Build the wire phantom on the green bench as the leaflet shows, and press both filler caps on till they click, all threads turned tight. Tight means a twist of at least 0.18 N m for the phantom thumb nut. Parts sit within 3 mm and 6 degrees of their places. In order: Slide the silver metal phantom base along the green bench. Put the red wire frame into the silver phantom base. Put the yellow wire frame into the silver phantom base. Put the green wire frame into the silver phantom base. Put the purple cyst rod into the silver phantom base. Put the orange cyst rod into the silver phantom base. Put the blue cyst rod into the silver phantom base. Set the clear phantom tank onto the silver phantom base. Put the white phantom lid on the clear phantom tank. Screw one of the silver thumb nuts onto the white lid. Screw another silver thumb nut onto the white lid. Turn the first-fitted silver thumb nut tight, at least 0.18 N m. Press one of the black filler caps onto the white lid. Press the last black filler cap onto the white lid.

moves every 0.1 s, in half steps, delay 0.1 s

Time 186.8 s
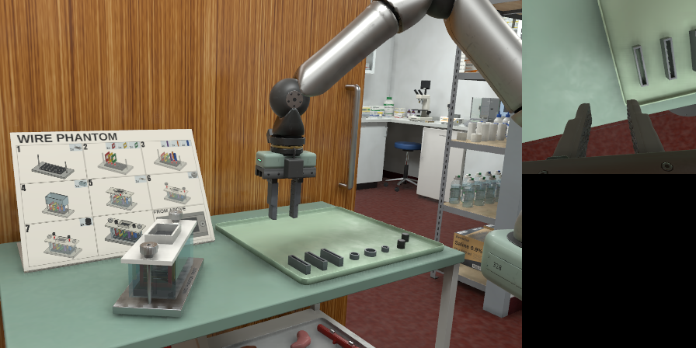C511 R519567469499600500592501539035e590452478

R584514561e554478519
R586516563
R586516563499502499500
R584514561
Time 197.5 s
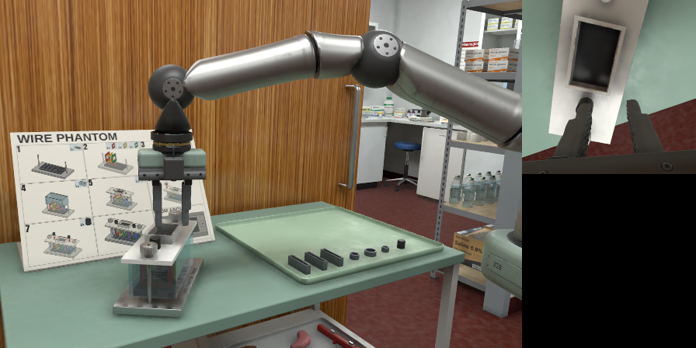C511 R469563440500600500596500527035e555483458

R591506553
R591510550e561436550
R589512552e558446547
R588514553
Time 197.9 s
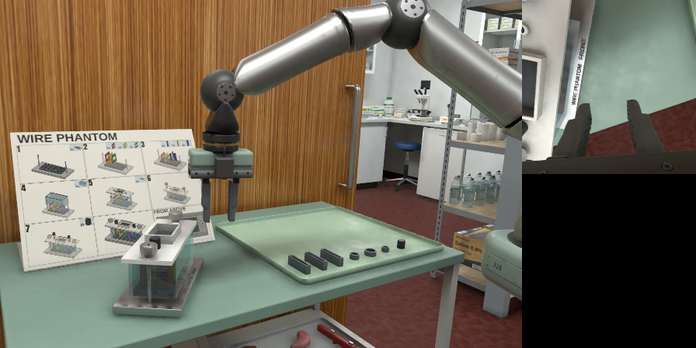C511 R489565452499600500596500527035e569467469

R588514550
R588514550
R588514553
R588514553e555468526
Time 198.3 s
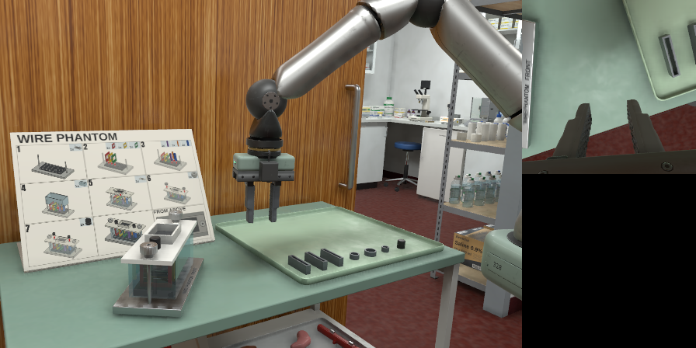C511 R506567462499600500596500527035e579459474

R586514552e555472526
R588514553
R588514553
R586514552
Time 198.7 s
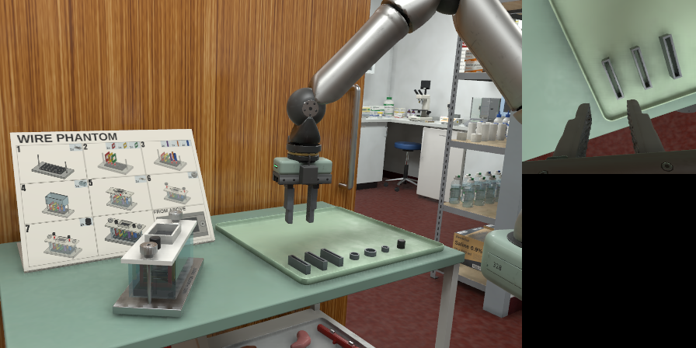C511 R526571474499600500596500527035e592452478

R586514552
R586514552e552482516
R588514553
R588514553
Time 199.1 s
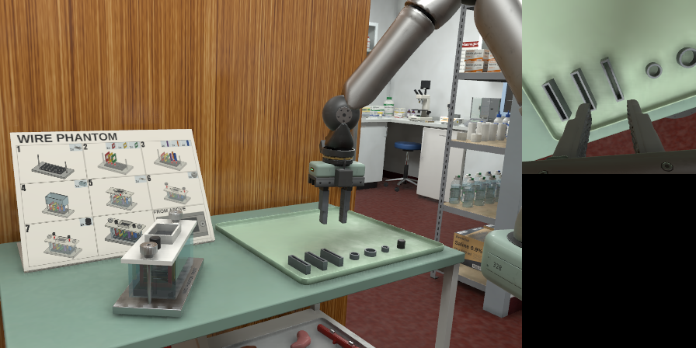C511 R545574486500600500596500527035e603447481

R586514552
R588514553
R588514553
R588518550e544498519
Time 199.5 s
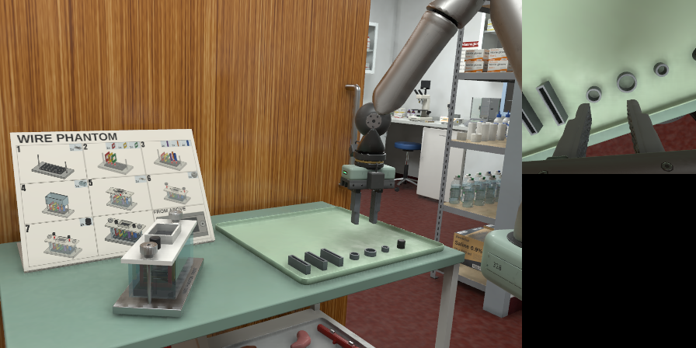C511 R567577499500600500596500527035e616444484

R586520552e544502525
R582524550
R574530544
R556532533
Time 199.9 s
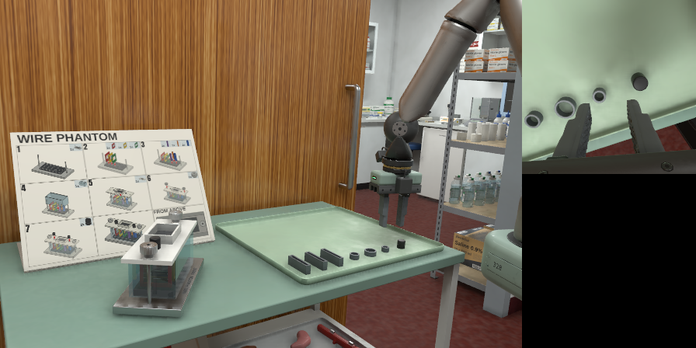C511 R583582509500600500596500527035e623444488

R533528519
R515520508
hold
hold
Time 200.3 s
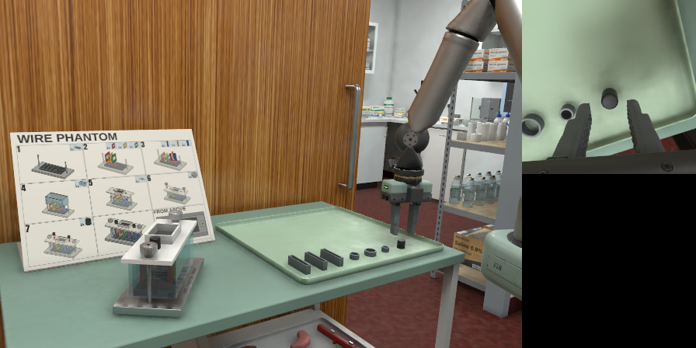C511 R590588513500600500596500527035e624447493

R499500501
hold
R500508500
R500522500
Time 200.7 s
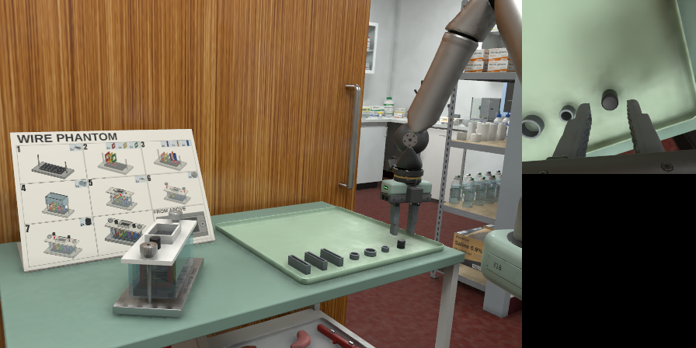C511 R590588513500600500596500527035e623447494

R500532500
R501532501
R501522501
R500510500
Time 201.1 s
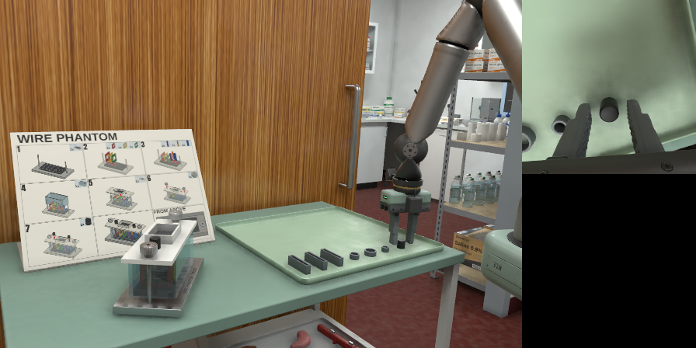C511 R590594513500600500596500527035e619450497

hold
hold
R500498500500500500465
hold
R500500500
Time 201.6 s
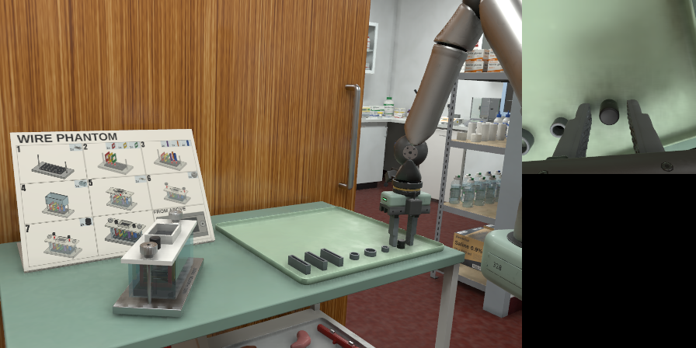C511 R590595513500600500596500527035e618451497

hold
hold
hold
hold
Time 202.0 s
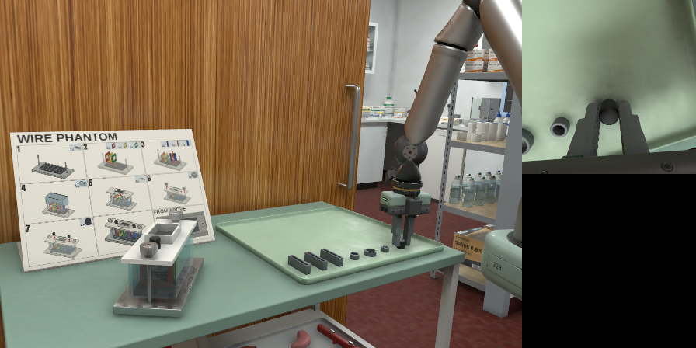C511 R590595513500600500596500527018e618451497

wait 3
R496484498
R485468495
R460460485
R435460475e497486476
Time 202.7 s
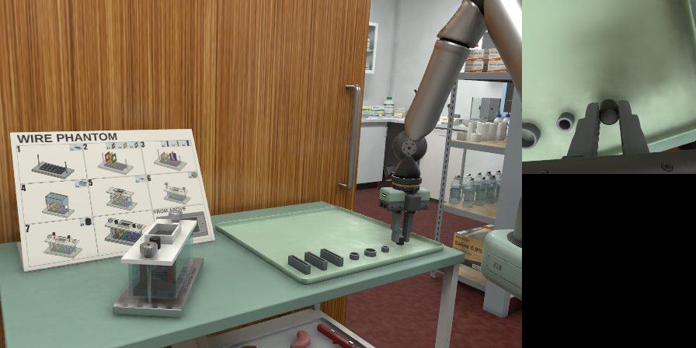C511 R589591512500600500596500527018e619449495

R420462470
R413466468
R407470465
R407472465
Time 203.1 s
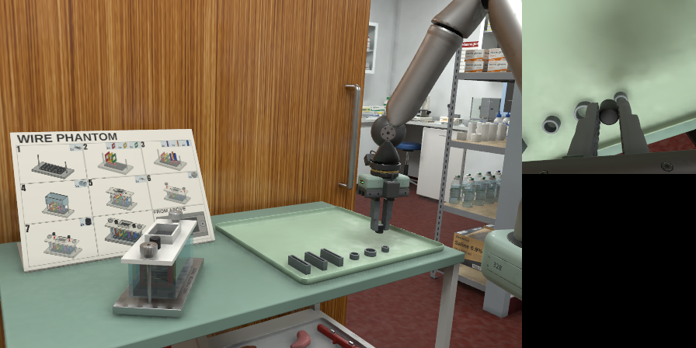C511 R569582505500600500596500527018e614447488

R407474465
R407476465e462510496
R407478465
R406478466
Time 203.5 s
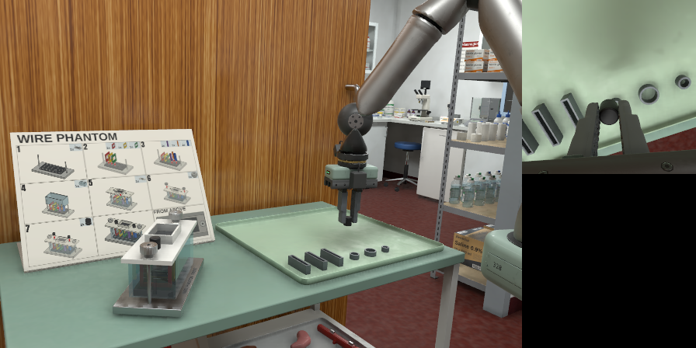C511 R551577498500600500596500527018e607448486

R407476465
R408476467
R408476467e455524497
R407476465
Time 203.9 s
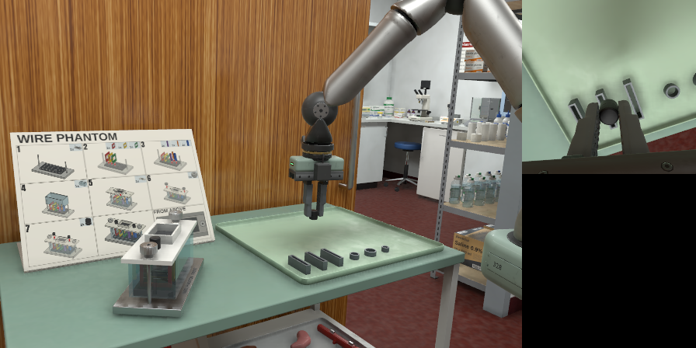C511 R530571490500600500596500527018e597452484

R407476465
R407476465
R406476466
R406476466e444540488
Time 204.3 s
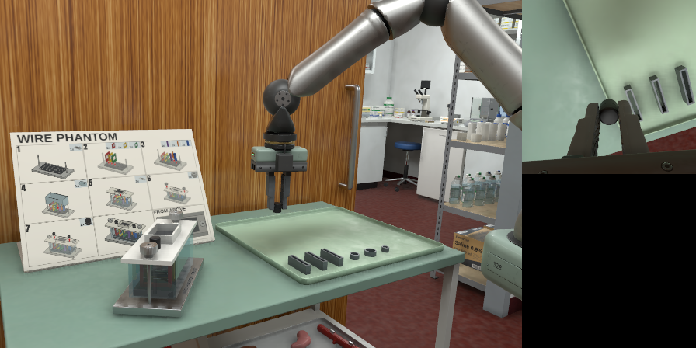C511 R509566482500600500596500527018e585458482

R407478465e444546486
R407478465e442550480
R407478465
R407480465
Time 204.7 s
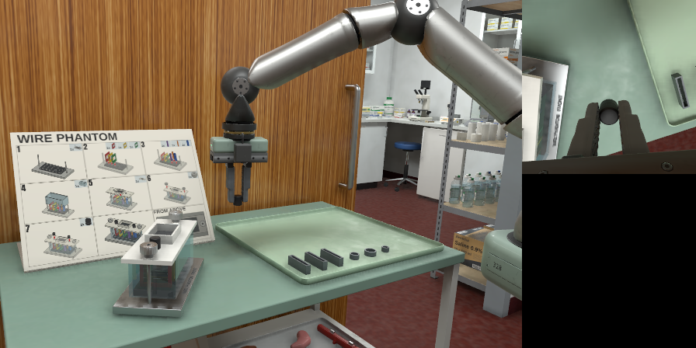C511 R488560475500600500596500527018e572468478

R404484465
R406488466
R420500470
R437512478
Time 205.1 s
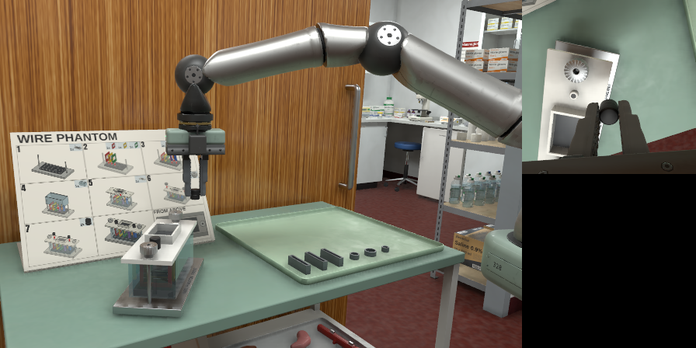C511 R467557467501600500596499527018e557485469

R464522489
R486526496
R497514500
hold
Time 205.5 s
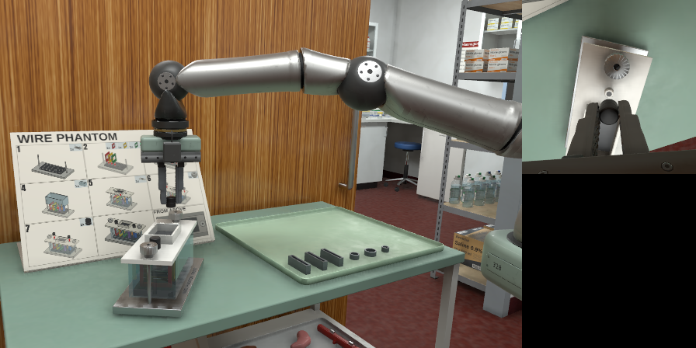C511 R459561463500600500596500527018e549499462

hold
hold
hold
R500510500
R500522500
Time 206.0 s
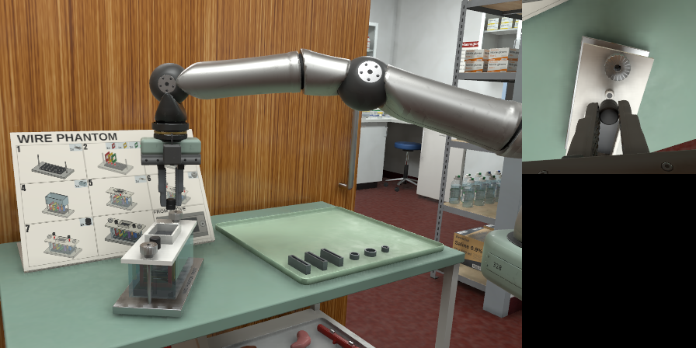C511 R459561463500600500596500527018e549499462

R501526501
R500526500
R500520500
R500514500
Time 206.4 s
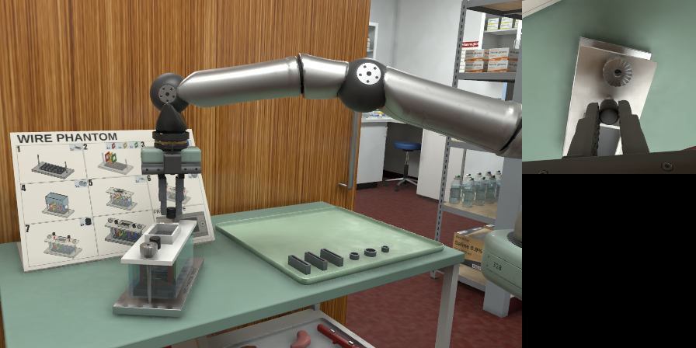C511 R459566464500600500596500527018e549500463

R500510500
R500510500
R500512500
R500510500
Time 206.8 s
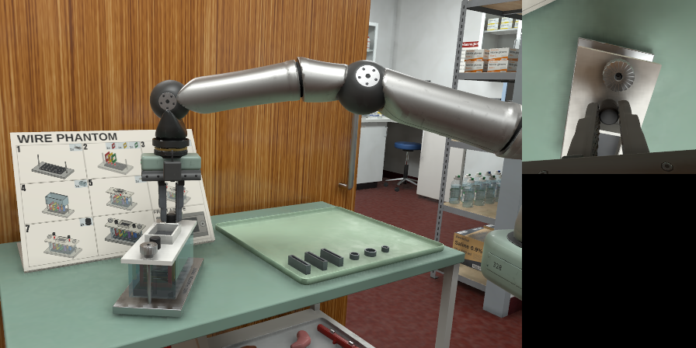C511 R459569463500600500596500527018e549501463

R500510500
R500510500
R500512500
R500514500
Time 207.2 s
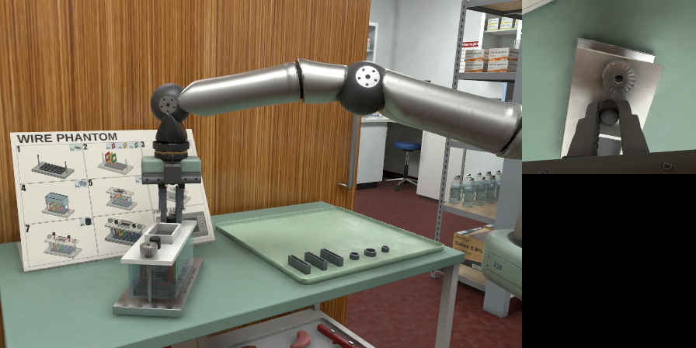C511 R459571464500600500596500527018e549501463

hold
hold
R500508500
R500504500
R500498500
R500496500
R500494500
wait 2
R500494500500500500511
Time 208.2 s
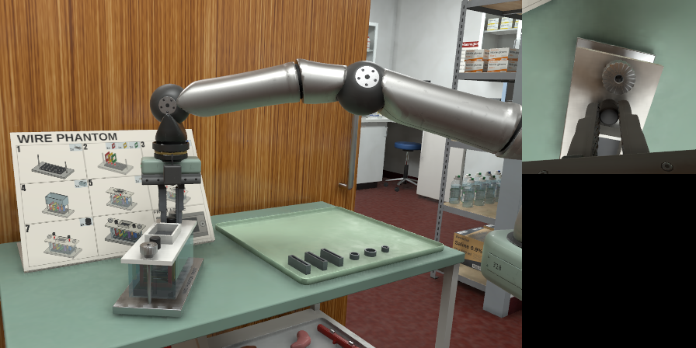C511 R459571463500600500596500527018e549501463

hold
hold
hold
R500496500
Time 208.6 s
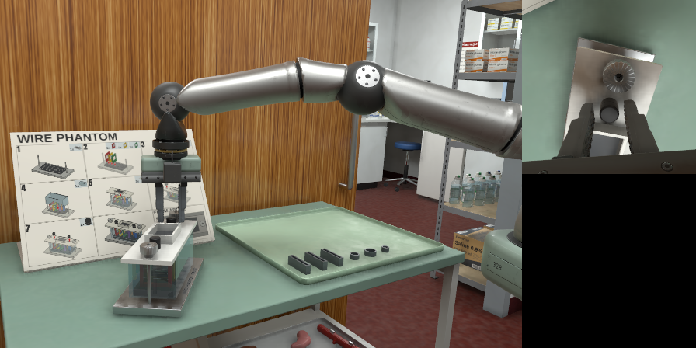C511 R459570463500600500596500527029e549501463

R500482500
R501462499
R504442499
R514428498500500500531e516458509
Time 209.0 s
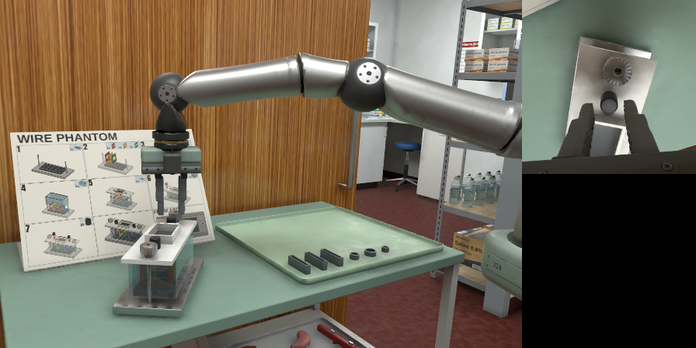C511 R459564463500600500596500527029e549500462

R530424497e530434519
R541430498
R547442496
R539458495
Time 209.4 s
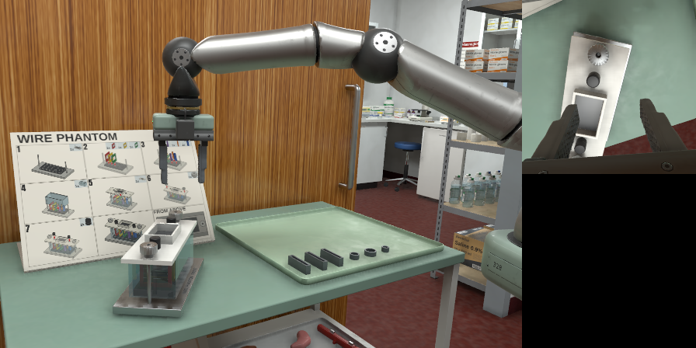C511 R466548463500600500596500527060e555486465

R527472497
R514486498
R506494500
hold
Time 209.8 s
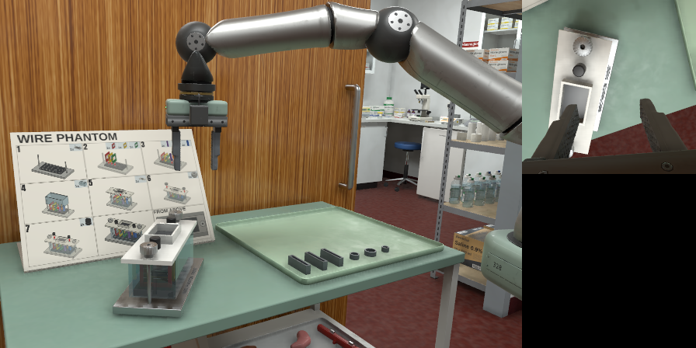C511 R471543462500600500596500527060e561476467

hold
hold
hold
hold
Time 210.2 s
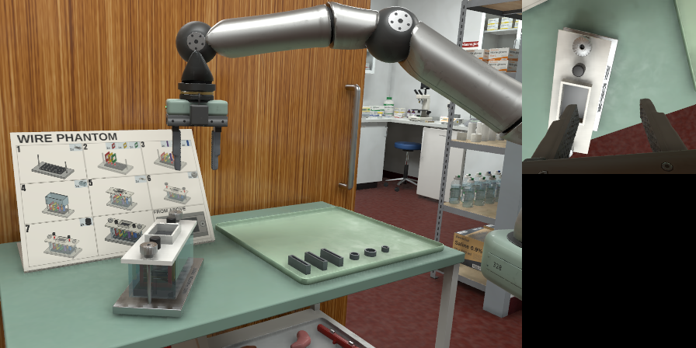C511 R471543462500600500596500527060e561476467

hold
hold
hold
hold
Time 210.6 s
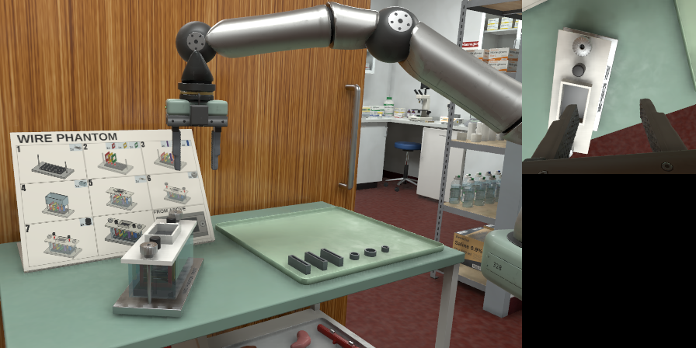C511 R471543462500600500596500527060e561476467

done
